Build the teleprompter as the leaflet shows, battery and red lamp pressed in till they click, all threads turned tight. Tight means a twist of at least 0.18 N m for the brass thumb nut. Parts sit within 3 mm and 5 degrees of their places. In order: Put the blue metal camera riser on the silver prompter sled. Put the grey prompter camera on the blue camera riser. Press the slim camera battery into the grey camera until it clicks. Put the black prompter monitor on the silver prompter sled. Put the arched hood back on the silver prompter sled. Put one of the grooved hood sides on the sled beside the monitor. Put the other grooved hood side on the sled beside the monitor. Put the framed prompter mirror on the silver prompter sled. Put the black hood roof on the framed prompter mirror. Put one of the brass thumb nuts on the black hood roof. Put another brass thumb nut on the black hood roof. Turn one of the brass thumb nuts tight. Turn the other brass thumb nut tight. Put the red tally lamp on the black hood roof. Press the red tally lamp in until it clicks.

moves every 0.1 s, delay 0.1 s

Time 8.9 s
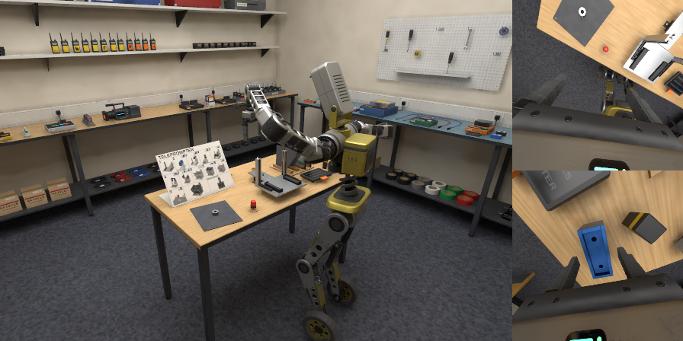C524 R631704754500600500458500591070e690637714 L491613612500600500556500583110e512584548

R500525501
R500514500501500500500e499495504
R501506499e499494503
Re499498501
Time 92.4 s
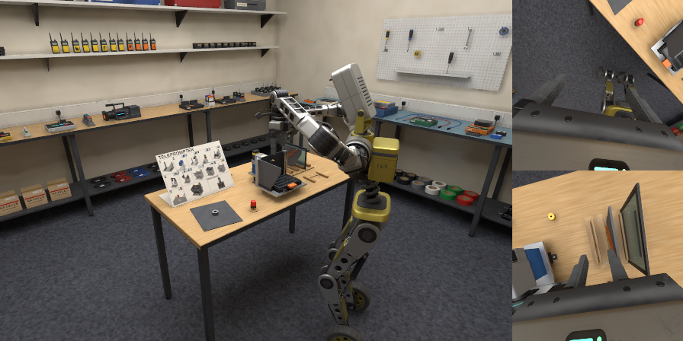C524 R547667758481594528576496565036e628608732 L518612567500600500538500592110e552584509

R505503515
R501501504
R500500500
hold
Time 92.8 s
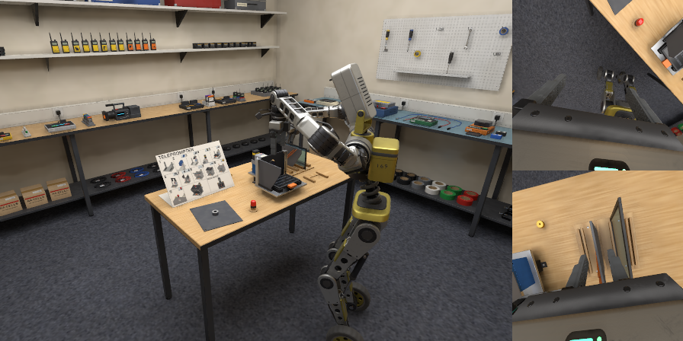C524 R550669767481594528576496565036e630610732 L518612567500600500538500592110e552584509

hold
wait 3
R499509501
R498519502
R497528503500501500500
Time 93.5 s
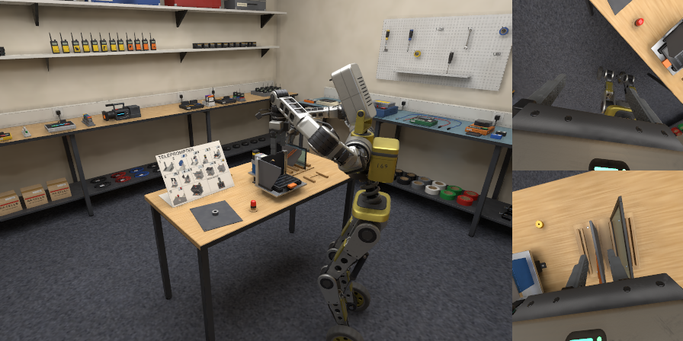C524 R550671767481594528576496565036e630610732 L518612567500600500538500592110e552584509

R497530503500501501500
R498523502
R499512501
R499504500
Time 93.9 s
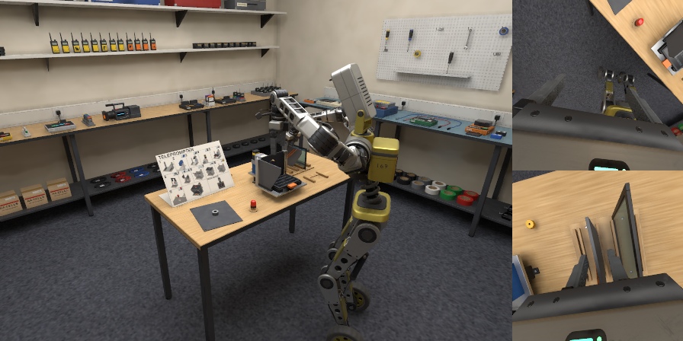C524 R549682768481594529576496564036e627614733 L518612567500600500538500592110e552584509

hold
hold
R500500500500500500464
hold
hold
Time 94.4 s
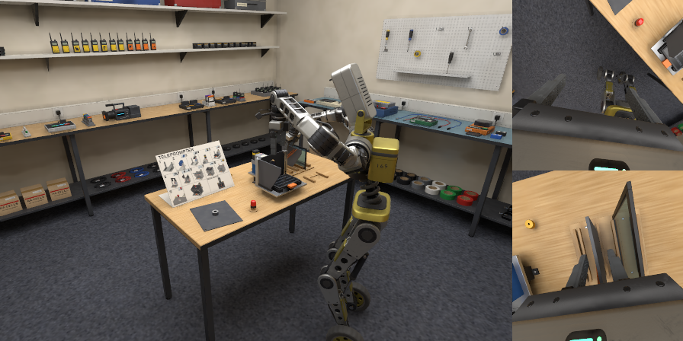C524 R549683768481594529576496564034e627614733 L518612567500600500538500592110e552584509

hold
hold
hold
R500493500
R500484499
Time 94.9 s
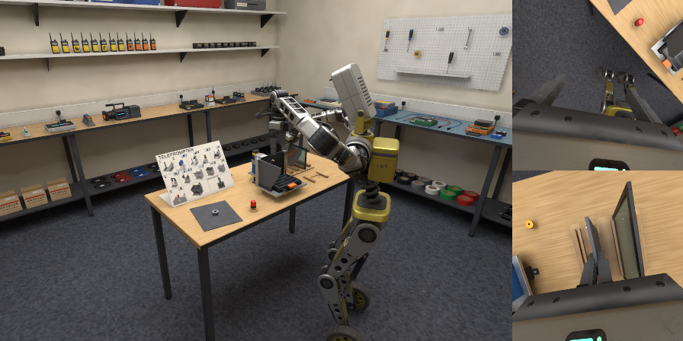C524 R549683768481594529576496564005e627614733 L518612567500600500538500592110e552584509

R500474492
R500467481
R500463466499500500500e509486499
R500463453e509484498
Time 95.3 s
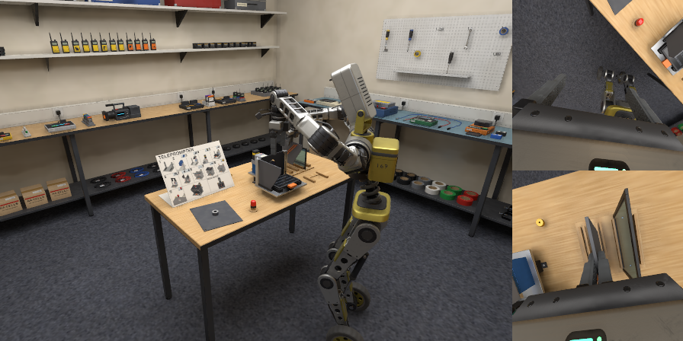C524 R549671762480594529576496564005e629611733 L518612567500600500538500592110e552584509

R501464447499500501500e507486498
R501465446e503486497
R501465446
R500464445499500500500
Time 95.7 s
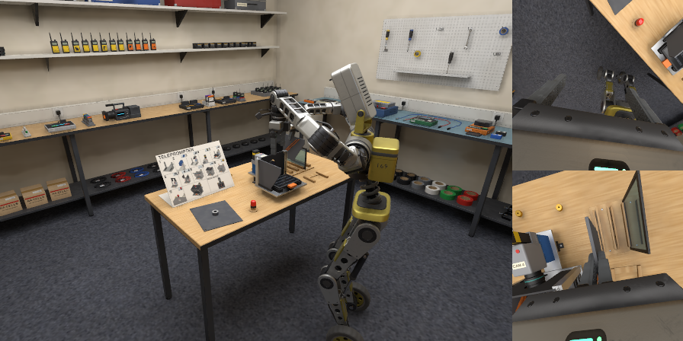C524 R549655740479594528576498565005e632605732 L518613567500600500538500592110e552584509

R500464445
R500464446499500501500
R500464445e485474488
R501465446e483471485
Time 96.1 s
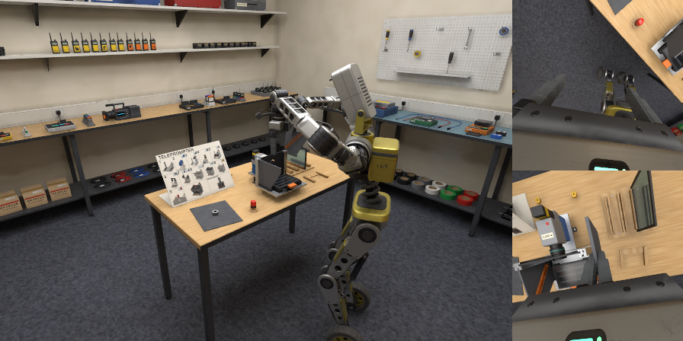C524 R549640716478594527577499564005e628597729 L518612567500600500538500592110e552584509

R501472457e486477486
R500481471499500500500
R499491485
hold
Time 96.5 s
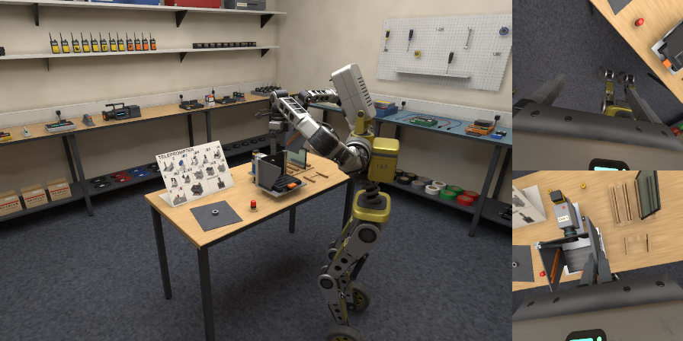C524 R549629700478594527576500564005e622587723 L518613567500600500538500592110e552584509

hold
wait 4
R500501499
R500503498
R501505498
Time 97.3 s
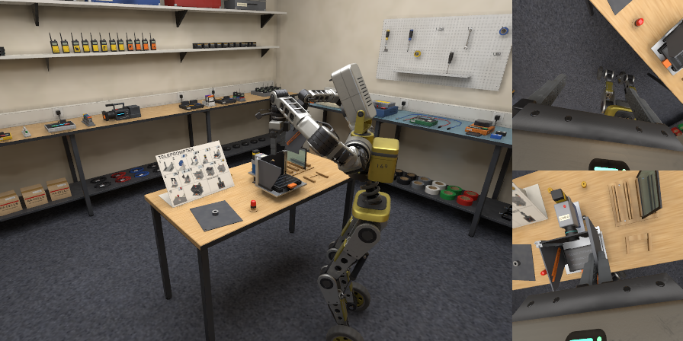C524 R549629700478594526576500564005e622587723 L518612567500600500538500592110e552584509

R501506499
R500506500
R500505500
R500503500
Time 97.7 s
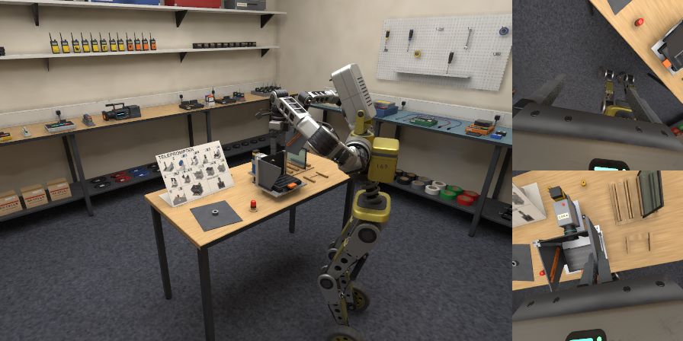C524 R549632699478594526576500564005e622588723 L518612567500600500538500592110e552584509

hold
hold
hold
R500508500
R500519499
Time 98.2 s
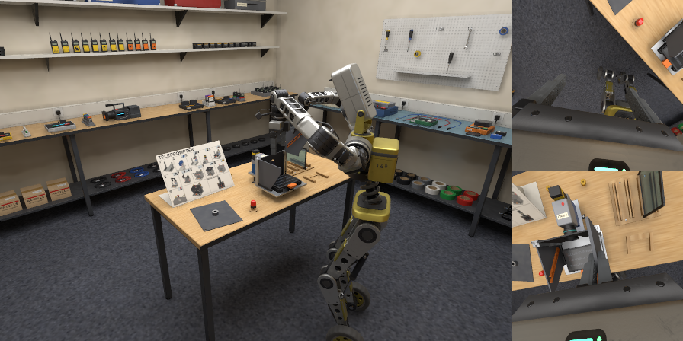C524 R549633699478594526576500564005e622588724 L518612567500600500538500592110e552584509

R500531500
R500539500
R500542500e497512505
R501543500e496512504
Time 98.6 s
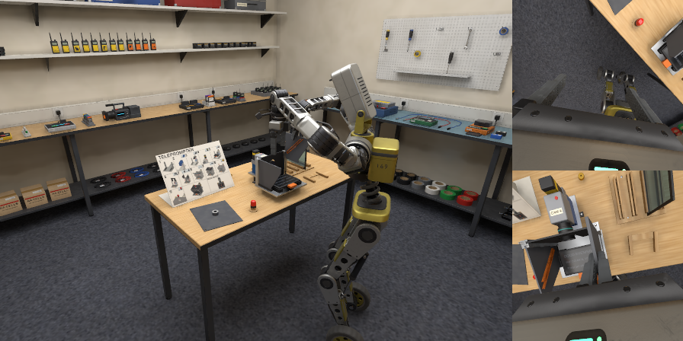C524 R549645699478594526577500564005e620593726 L518612567500600500538500592110e552584509

R501543500e494514504
R500541499e493514504
R500529500
R501517499
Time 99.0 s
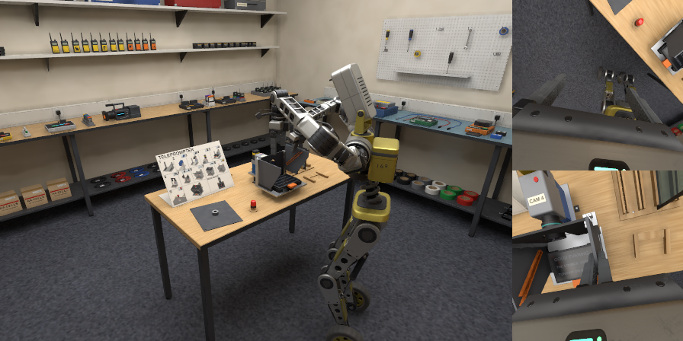C524 R549664699478594526577500564005e618599727 L518612567500600500538500592110e552584509

R501509499
R500507500
R500505500
R500503500
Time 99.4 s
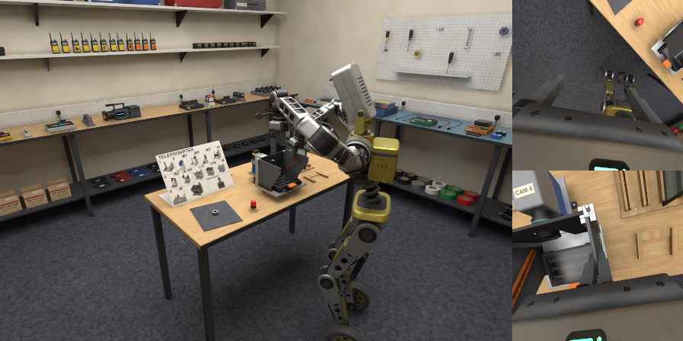C524 R549670699478594526576500564005e616601728 L518612567500600500538500592110e552584509

hold
R500500500
hold
hold
R501503499
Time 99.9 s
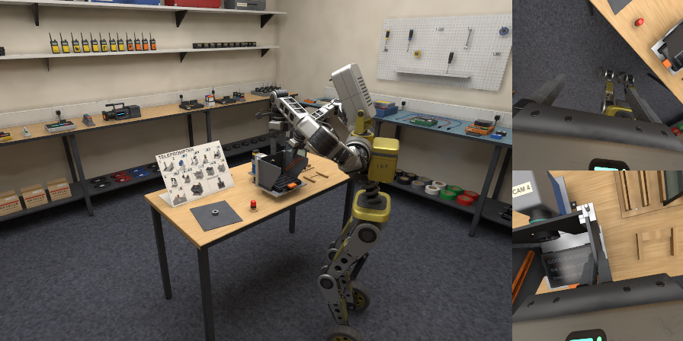C524 R549671699478594526576500564005e616601728 L518612567500600500538500592110e552584509

R501506499
hold
R500501500
hold
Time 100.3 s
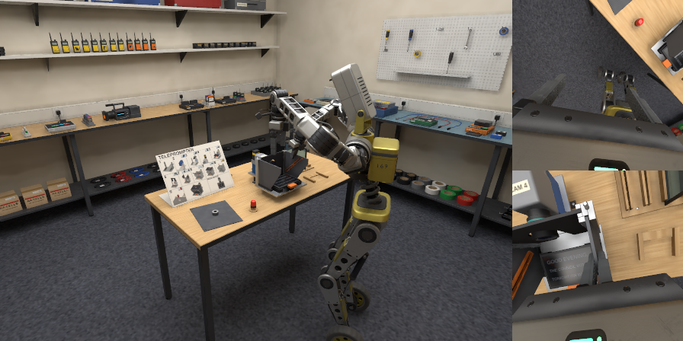C524 R549672699477594527576500564005e616602728 L518612567500600500538500592110e552584509

hold
hold
R501501499500500500524
hold
hold
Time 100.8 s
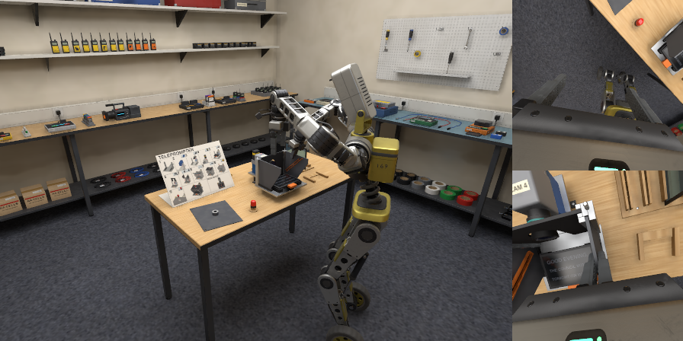C524 R549672699477594527576500564005e616602728 L518612567500600500538500592110e552584509

R500501500
hold
hold
hold
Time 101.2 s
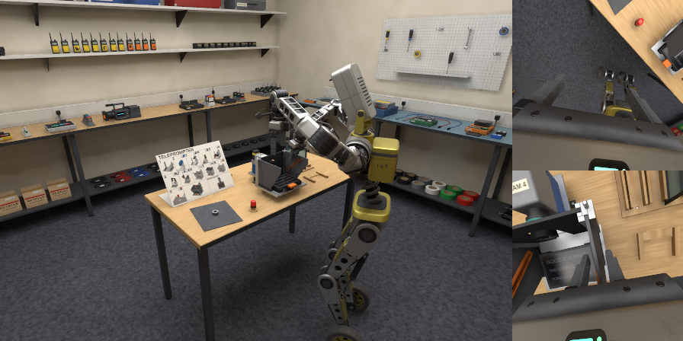C524 R549673699478594527576500564029e616602728 L518612567500600500538500592110e552584509

hold
R500490500
R500479502
R501472514
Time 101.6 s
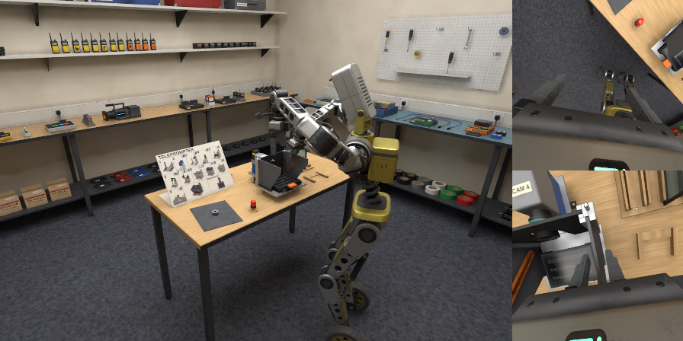C524 R549670699478594526576500565029e616602728 L518612567500600500538500592110e552584509

R503472530
R504478547e533502508
R505485560e534508508
R506490565e529510506
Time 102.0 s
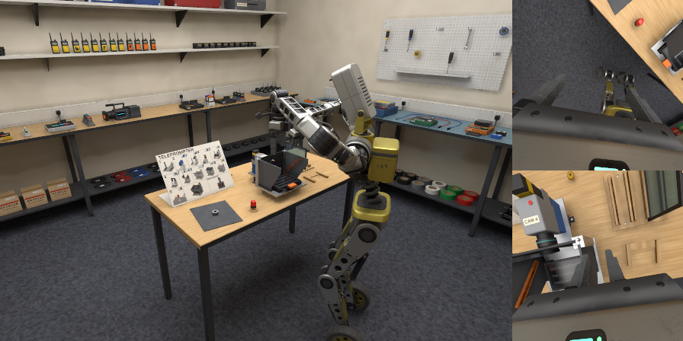C524 R550659715477594526576500565029e626601730 L518612567500600500538500592110e552584509

R506494565500500499507
R506500565
R506507564
R506514564501501500500
